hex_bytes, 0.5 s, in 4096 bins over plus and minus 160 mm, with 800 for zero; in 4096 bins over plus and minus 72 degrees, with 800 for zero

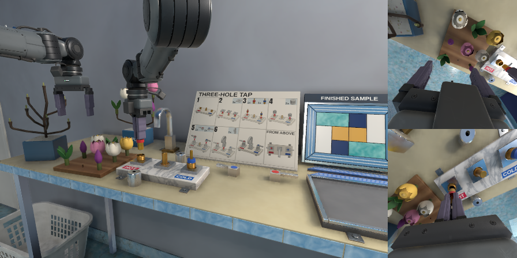R -183 153 662, 0 100 -1, 74 -1 -67, 8. L -412 79 696, 0 100 0, 100 0 -9, 94. Base. Camera 275, 0 20 98, 100 0 0

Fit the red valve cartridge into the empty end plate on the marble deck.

7EB7E986D8037FD7EDFEE800800800800800800000800800800
